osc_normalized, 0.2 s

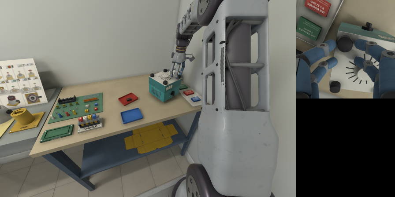R 894 -240 170, 0 0 -100, -54 84 0, 32, tips 19 -24 147, 18 24 146, -18 23 146, -18 -24 146. Base. Head -19 39. Camera 320 162 503, 74 -26 -63, -33 -94 0

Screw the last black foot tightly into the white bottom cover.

[-0.022, 0.021, -0.004, 0.001, 0.001, 0.413, 0.49, 0.000, 0.000, 0.000, 0.000, 0.000, 0.000, 0.000, 0.000, 0.000, 0.000, 0.000, 0.000, 0.000, 0.000, 0.000, 0.000, 0.000]
